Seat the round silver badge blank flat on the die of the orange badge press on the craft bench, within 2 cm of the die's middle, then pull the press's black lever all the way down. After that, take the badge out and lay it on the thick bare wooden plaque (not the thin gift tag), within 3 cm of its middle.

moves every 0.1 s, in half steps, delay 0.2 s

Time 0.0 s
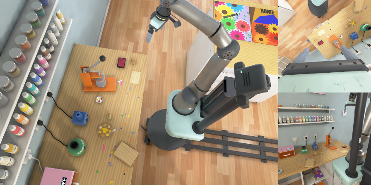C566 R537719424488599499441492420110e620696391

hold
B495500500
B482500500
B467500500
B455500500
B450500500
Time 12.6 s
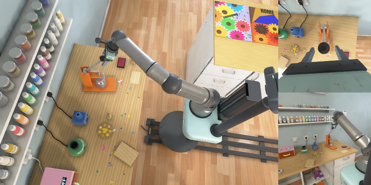C566 R467776419460592499498500600071e558728359

hold
hold
R498500500
R500500500500500500460
R500500500500500500460
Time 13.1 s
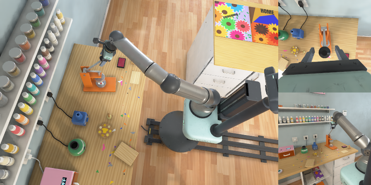C566 R465776418459591499498500600071e557730360

R500500500500500500460
R500500500500500500490
R510510501500500502490
R528528501501500506490e513486470
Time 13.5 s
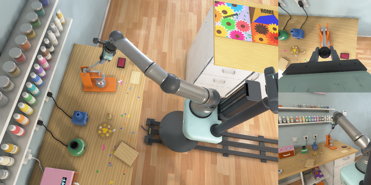C566 R465776418460591499498500600036e557730360

R544548501499500506500
R550562500499500506500
R546570501501500506500
R540574501501500506500e512490485
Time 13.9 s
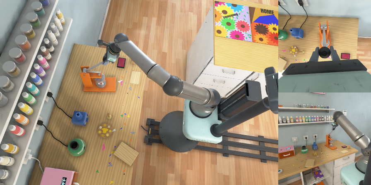C566 R472783418454589499498500600036e562725353

R532572500501500506500e505498491
R522568501500500504500e500502498
R514558500500500504500e494504503
R508546501e492506503
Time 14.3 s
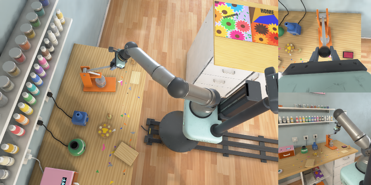C566 R481799419449586499498500600036e564723351

R504536500498500502500e492508503
R502532500
R500524500500500500500
R500524500
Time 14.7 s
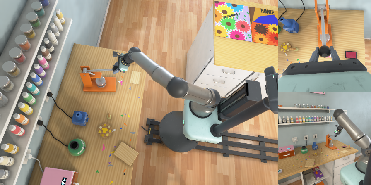C566 R483807419445584499498500600036e564723352

hold
hold
R494496501499500494500
R488468499499500490500
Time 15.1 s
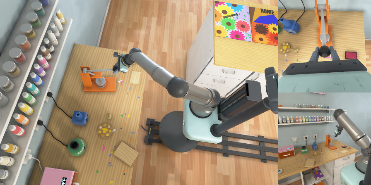C566 R483807419444583499498500600036e564723352

R478436500499500490500
R468422500499500492500e494504499
R460422501501500494500e488510503
R454426499501498492500e484514516
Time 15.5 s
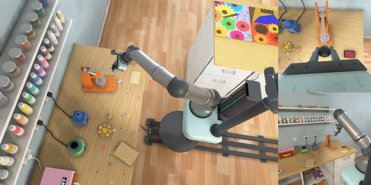C566 R481798419451587499498500600036e564724351

R448432500499498492500e479520527
R448440500499500494500e473524531
R456456499500500496500
R468470500500498498535
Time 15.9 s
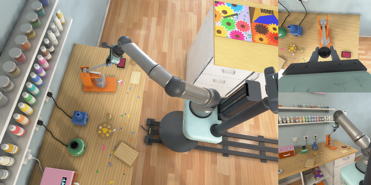C566 R472784418457590499498500600036e561726354

R484486500
R494494501500500500500
hold
hold
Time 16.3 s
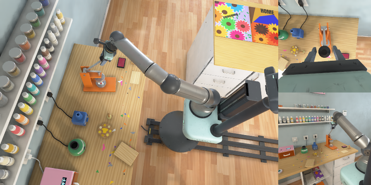C566 R465777418459591499498500600071e557730359

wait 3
R498500500
hold
R498500500
hold
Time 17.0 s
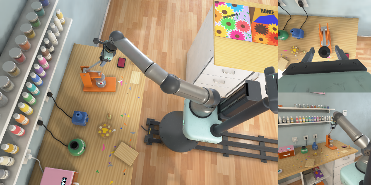C566 R465777418459591499498500600071e557730360

hold
R530500499500500500503
R562502499500500502508
R578516499500500504500e544456461
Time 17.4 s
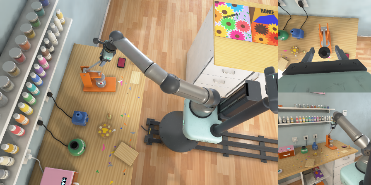C566 R467777418460591499498500600074e558728358

R575540502500500504500e540464465
R550566500499500510500e530476477
R522582501500500518500e513490490
R504594502500500520500e498500500
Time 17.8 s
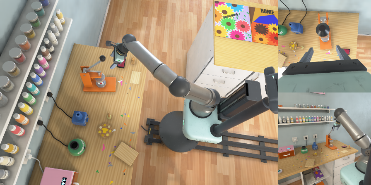C566 R482785418454589499498500600079e567720351

R496596500500500518500e489508509
R492596501500500518500e480516516
R490596501500500520500e472526519
R486594500500500520500e466534520
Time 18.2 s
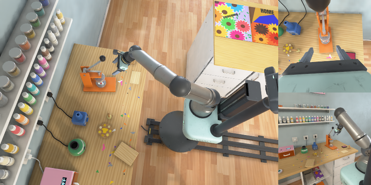C566 R482804419443582499498500600079e566721352

R482594500500500518500e458546519
R480592500500500520500e453558515
R478590498498500520500e451568512
R480580500500500518500
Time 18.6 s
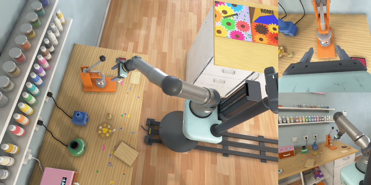C566 R478828418430571498498500600079e556732357

R482566500500500514500
R488548499499500510500
R492530499501500508500
R496518498
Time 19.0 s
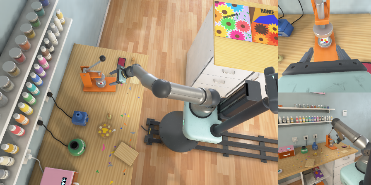C566 R474843418422563498498500600079e548745359

R498510498
R498504500
hold
hold
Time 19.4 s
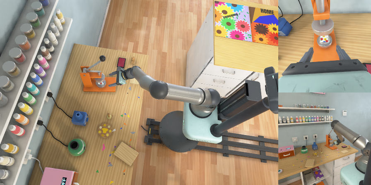C566 R474846418421562499498500600079e546748359

R480508498498500502500
R458518499
R448524500
R450520500
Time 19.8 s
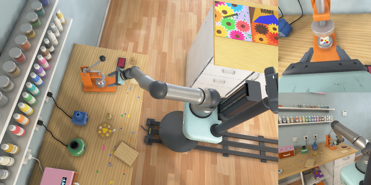C566 R469848418421561498498500600079e545751360

R458516499
R468512500
R474510501
R478508500
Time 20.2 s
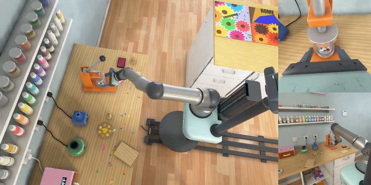C566 R460851418421561498498500600079e543756361

R488504499
hold
hold
R500500500500500500460
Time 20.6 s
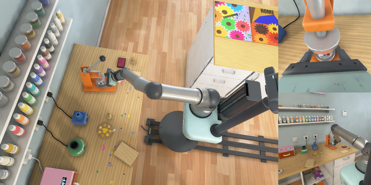C566 R456853418421561498498500600079e542759362

R500500500500500500460
R500500500500500500460
R500500500500500500490
R500500500500500500490
R500500500500500500490
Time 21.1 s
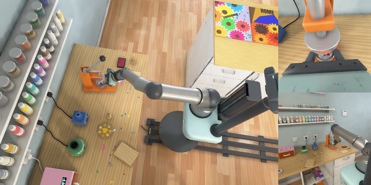C566 R456853418421561498498500600054e542759362

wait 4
R520484500
R544470499502502498500
R570468498
R585472488500498498500
R570466458500490500500
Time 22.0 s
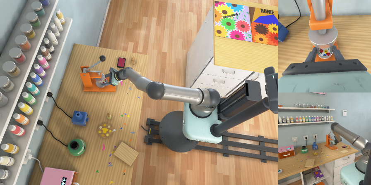C566 R463848418421562499499500600054e544754361

R542460425500482500500
R515462404500476500500
R500464395498476500500
R498470392498478498500
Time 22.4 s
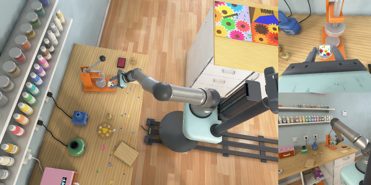C566 R476839403422561490487499599054e551740352

R504478389500480500500
R510486388500478500500
R513490388500474500500
R516492390500474500500e526486459
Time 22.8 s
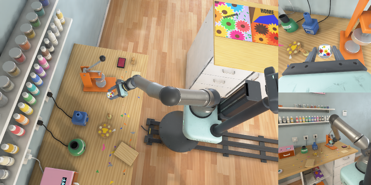C566 R477834379425562477471500596054e559733342

R518494389500476500500
R520498391500476500500
R524500393500476500500
R526502390500476500500
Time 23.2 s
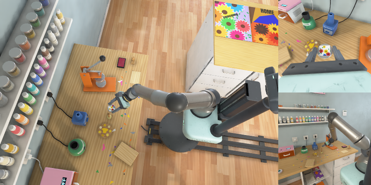C566 R481833354430562463453500588054e565729333

R526506390498476500500
R528510392498474498500
R532514394500474498500
R536518395500478500500
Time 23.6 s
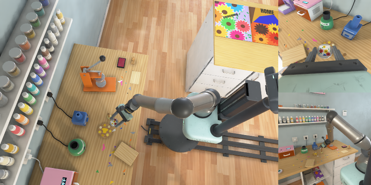C566 R486834333437561452439500579054e569728328

R537524399500482500500
R542534405500482500500
R546542410500480500500e513528452
R547548418500480500500e509534455
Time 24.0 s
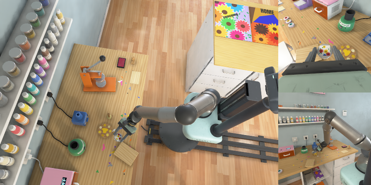C566 R496840307447562442426500567054e574730318

R542550429500482500500
R529550450500488500500
R517548470500494500500
R509542487
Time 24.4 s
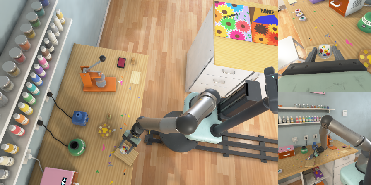C566 R504849293455562436418500557054e575736311

R504534496
R502522500
R500514500
hold
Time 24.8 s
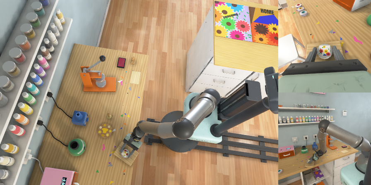C566 R506858290456562435417500556054e573743307

hold
R500502500500500500525
hold
R500500500
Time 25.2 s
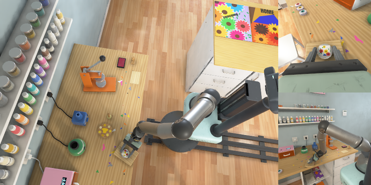C566 R506859290456562435417500556069e572745306

hold
R500494500
R500470502
R502442504504500498500
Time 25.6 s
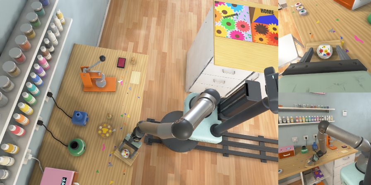C566 R506859290456562435417500556079e572745306

R507434511513506488500
R510438517522510481500
R512440519526512479500
R513440523526512479500
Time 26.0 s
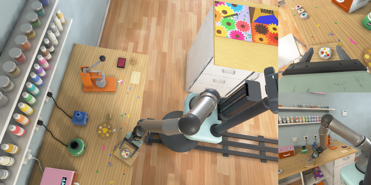C566 R507846292459571442419501559079e581730311

R515442522526512479500
R512446521524512481500
R508458515519508486500
R505472511513506490500
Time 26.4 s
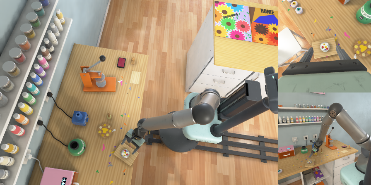C566 R510832297466586461426501567079e591716320

R503486506
hold
hold
hold
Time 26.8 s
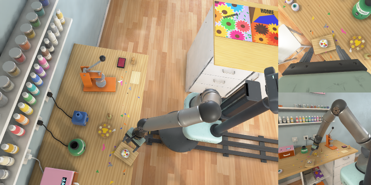C566 R511829298468589467428500569079e595714319

hold
hold
hold
hold
